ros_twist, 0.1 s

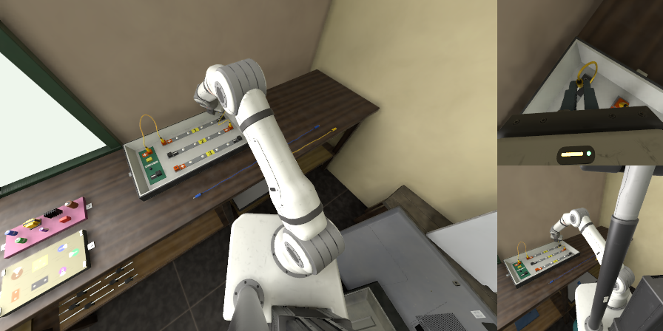R 721 351 80, 58 -6 -81, -24 -96 -11, 11. Camera -7 153 686, 53 2 -85, 4 -100 0

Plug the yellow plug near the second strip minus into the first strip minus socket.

twist: {linear: {x: 0.027, y: -0.014, z: -0.067}, angular: {x: -0.28, y: -0.10, z: 0.03}}
gripper: {position: 0.000}
